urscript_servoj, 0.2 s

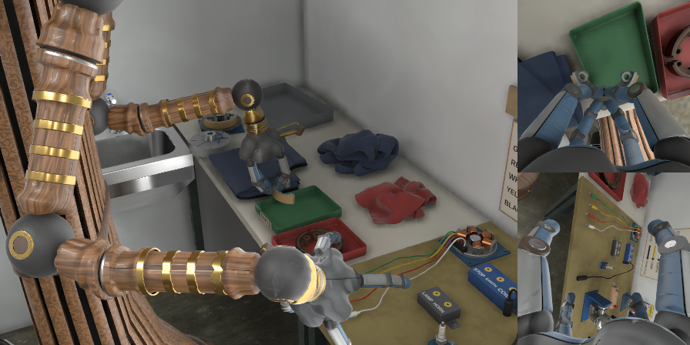R joints -49 -34 79 106 78 -82 -12, 461 -479 205, 48 55 -68, 88 -32 37, 195, tips 0 -110 179, 109 0 179, 0 109 179, -109 0 179. L joints 10 -21 -18 120 -7 -88 138, 429 148 81, 20 -2 -98, 66 -74 15, 12, tips 0 16 177, 15 1 177, -2 -16 178, -17 0 178. Torso joints 580. Base. Camera 219 -1336 962, 10 87 -49, 99 -14 -5
servoj([-0.8486, -0.5880, 1.3733, 1.8544, 1.3573, -1.4290, -0.2120]) # right
rq_move(0) # right
set_thumb([0.000, -0.110, 0.179]) # right
set_index([0.109, 0.000, 0.179]) # right
set_middle([0.000, 0.109, 0.179]) # right
set_ring([-0.109, 0.000, 0.179]) # right
servoj([0.1732, -0.3687, -0.3225, 2.0991, -0.1135, -1.5400, 2.4158]) # left
rq_move(239) # left
set_thumb([0.000, 0.016, 0.177]) # left
set_index([0.015, 0.001, 0.177]) # left
set_middle([-0.002, -0.016, 0.178]) # left
set_ring([-0.017, 0.000, 0.178]) # left
set_torso([0.580])
set_base([0.000, 0.000, 0.0000])

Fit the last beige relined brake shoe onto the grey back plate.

servoj([0.1694, -0.4528, -0.2069, 2.2001, -0.0554, -1.4556, 2.2228]) # left
rq_move(254) # left
set_thumb([0.000, 0.004, 0.170]) # left
set_index([-0.001, -0.002, 0.168]) # left
set_middle([0.000, 0.004, 0.166]) # left
set_ring([0.005, 0.002, 0.164]) # left
set_base([0.000, 0.000, -0.0002])
